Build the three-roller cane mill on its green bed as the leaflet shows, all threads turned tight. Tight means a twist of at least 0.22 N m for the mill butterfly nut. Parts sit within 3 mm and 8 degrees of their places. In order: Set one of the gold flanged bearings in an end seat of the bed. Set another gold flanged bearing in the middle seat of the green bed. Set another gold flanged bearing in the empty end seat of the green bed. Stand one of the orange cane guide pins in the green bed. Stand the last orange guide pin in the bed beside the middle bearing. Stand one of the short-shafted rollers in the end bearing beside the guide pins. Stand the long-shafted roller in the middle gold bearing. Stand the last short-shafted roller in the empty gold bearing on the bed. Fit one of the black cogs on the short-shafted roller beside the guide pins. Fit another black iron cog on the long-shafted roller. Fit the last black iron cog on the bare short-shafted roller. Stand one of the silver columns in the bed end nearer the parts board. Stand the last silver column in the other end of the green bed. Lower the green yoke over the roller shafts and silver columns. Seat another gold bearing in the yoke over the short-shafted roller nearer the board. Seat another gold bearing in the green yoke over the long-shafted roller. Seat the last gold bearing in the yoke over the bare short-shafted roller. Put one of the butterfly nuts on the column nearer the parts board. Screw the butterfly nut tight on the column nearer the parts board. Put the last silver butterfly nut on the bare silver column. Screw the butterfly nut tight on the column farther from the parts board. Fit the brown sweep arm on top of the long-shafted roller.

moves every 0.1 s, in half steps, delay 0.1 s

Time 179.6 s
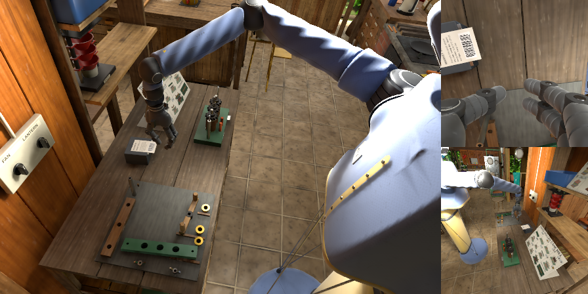C547 R447729461507600497594492467024t500476676i515522678m485523678e532604505

R433506420501506502500e436514423
R433506420501506502500e435514416
R433504420502504503500e439520413
R436506423502504503500
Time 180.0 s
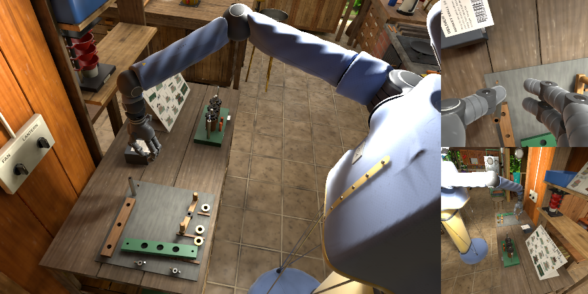C547 R434731447507600497593493463024t500476676i515522678m485523678e521606492

R440510430502506503500
R455518446
R472524464500502503500
R487524482500502503500
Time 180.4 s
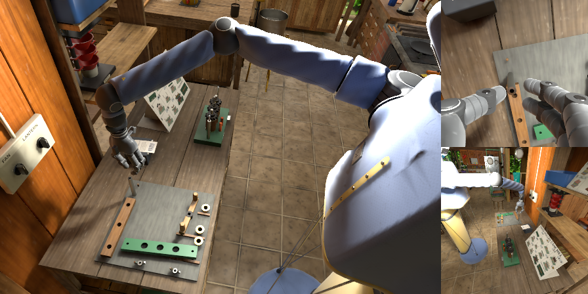C547 R421734432506600498591494460024t500476676i515522678m485523678e511611475

R498522494
R503512498
hold
hold
